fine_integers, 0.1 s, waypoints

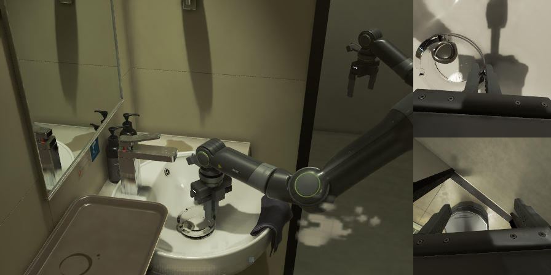R 641 -233 924, 0 0 -100, 0 -100 0, 110. L 472 595 819, 0 0 -100, -1 -100 0, 10. Camera -376 1195 1704, 70 -49 -52, -57 -82 0
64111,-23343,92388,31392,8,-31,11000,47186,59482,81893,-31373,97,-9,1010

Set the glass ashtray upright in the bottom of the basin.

64079,-23411,92394,31404,2,-15,11000,47272,59478,82011,-31310,216,-59,3610
